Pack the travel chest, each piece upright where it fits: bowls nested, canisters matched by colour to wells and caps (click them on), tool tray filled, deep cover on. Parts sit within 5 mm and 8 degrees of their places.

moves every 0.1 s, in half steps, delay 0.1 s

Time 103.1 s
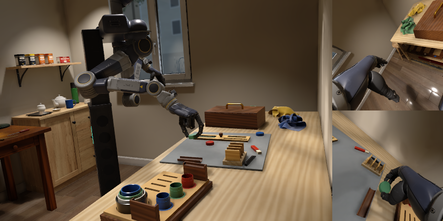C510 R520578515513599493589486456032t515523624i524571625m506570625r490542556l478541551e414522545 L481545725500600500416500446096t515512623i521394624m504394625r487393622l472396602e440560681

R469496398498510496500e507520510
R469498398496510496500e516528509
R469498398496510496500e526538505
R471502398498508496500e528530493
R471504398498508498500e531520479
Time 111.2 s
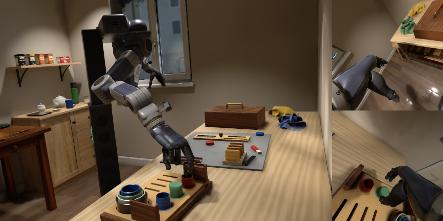C510 R504583449500600501579500439055t515512624i524581625m506582625r490540566l479540559e438527526 L481545725500600500416500446096t515512623i521394624m504394625r487393622l472396602e440560681

R537482600502494500500
R533486604502494500500
R531488604500492500500
R527490603502492500500
R525492605502492500500
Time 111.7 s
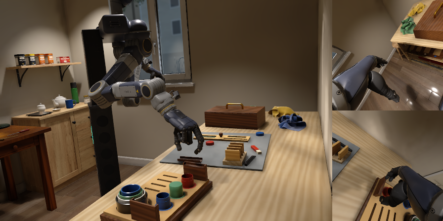C510 R514578476500600500583500444055t515512624i524581625m506582625r490540566l478539560e431533536 L481545725500600500416500446096t515512623i521394624m504394625r487393622l472396602e440560681

R525494605502492500500
R527496605502492500500
R529498604500490500500
R531500604500490500500
R535500602502490500500
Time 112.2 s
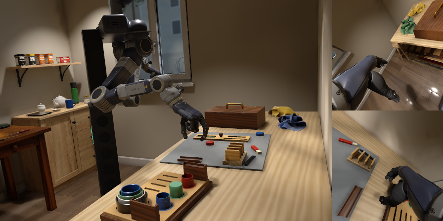C510 R522576505500600500587500450055t515512624i524581625m506582625r490540566l478539560e429540548 L481545725500600500416500446096t515512623i521394624m504394625r487393622l472396602e440560681

R539500600502490502500
R545502596500490502500
R552502593500490500500
R558504589502490500500
R564506585500490500500
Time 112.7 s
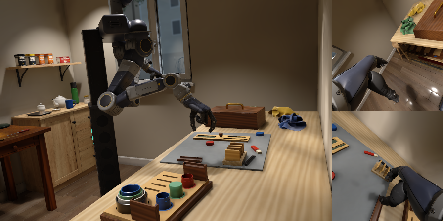C510 R534577532500600500591500459055t515512624i524581625m506582625r490540566l478539560e436547553 L481545725500600500416500446096t515512623i521394624m504394625r487393622l472396602e440560681

R570506578500490500500
R571506568500490500500
R556504551500492498500
R542502536500494498500
R537502528
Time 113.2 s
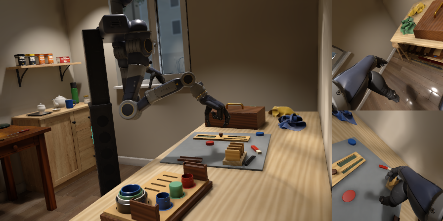C510 R552579552499600501594501467055t515512624i524581625m506582625r490540566l478539560e456557563 L481545725500600500416500446096t515512623i521394624m504394625r487393622l472396602e440560681

R535504528500496500500
R540506532500494500500e569500644
R550508539500494500500e572486624
R558506537e568480585
R570508541498494498500e567478565
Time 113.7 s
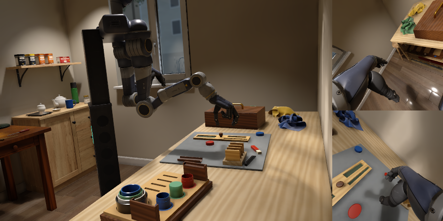C510 R564580561499600501596501472055t515512624i524581625m506582625r490540566l478539560e474558593 L481545725500600500416500446096t515512623i521394624m504394625r487393622l472396602e440560681

R582510548500492498500e569472555
R587512554500492498500e568468545
R587514556500492498500
R585518558500494498500
R583522560498494498500
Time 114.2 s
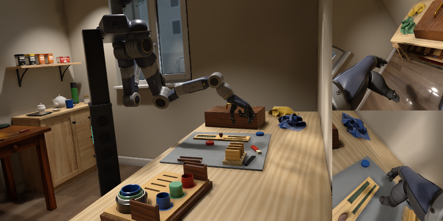C510 R587584575499600501598501478055t515512624i524581625m506582625r490540566l478539560e493550608 L481545725500600500416500446096t515512623i521394624m504394625r487393622l472396602e440560681

R579528562500494498500
R575536564500496498500
R561540559500496498500
R544544548
R524540531500498498500
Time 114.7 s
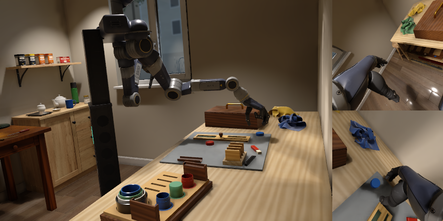C510 R609592592499600500599501484055t515512624i524581625m506582625r490540566l478539560e508541611 L481545725500600500416500446096t515512623i521394624m504394625r487393622l472396602e440560681

R509532516
R500520506
hold
R496502500
R498500500502500500500
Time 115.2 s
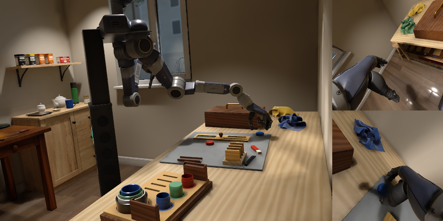C510 R613599596500600500599500485055t515512624i524581625m506582625r490540566l478539560e511540610 L481545725500600500416500446096t515512623i521394624m504394625r487393622l472396602e440560681

hold
hold
R498506496e504496502
R498516490t500502500i500498500m500498500e504496498
R498522492t501505500
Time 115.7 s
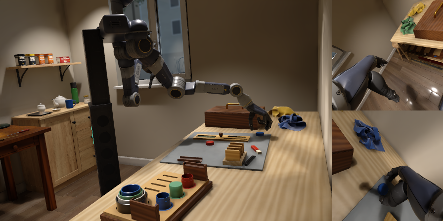C510 R613600596499600501599501485055t515512624i524581625m506582625r490540566l478539560e511540610 L481545725500600500416500446096t515512623i521394624m504394625r487393622l472396602e440560681

R498522496t500501500i500499500m500499500
R498516498498502498500t500505500i500495500m500495500
Rt500504500m500495500
R498502500500500500500i500495500m500495500
Rt500504500i500495500m500495500
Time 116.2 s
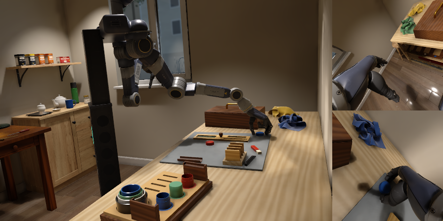C510 R613605595500600500599500484045t515517624i524577625m506577625r490540566l478539560e511540609 L481545725500600500416500446096t515512623i521394624m504394625r487393622l472396602e440560681

Rt500504500i500495500m500495500
Rt500504500i500495500m500495500
Rt500499500i500495500m500495500
Rt500509498i499496499m500496498r500500499
Rt502523495i498491498m500491497r500500497l501501498
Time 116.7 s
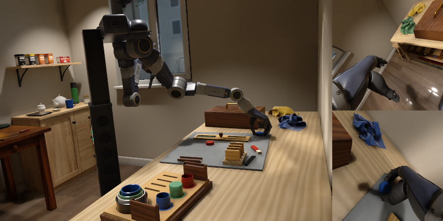C510 R613605595500600500599500484037t515519625i524571625m506571626r490540566l478539560e511540608 L481545725500600500416500446096t515512623i521394624m504394625r487393622l472396602e440560681

Rt503536488i498486496m499486494
R498500498t504535488i498485495m499485494r500500497l501500497
R496500496t504535488i498482495m499482494r500500497l501500497
hold
Rt503534488r500500497l500500498
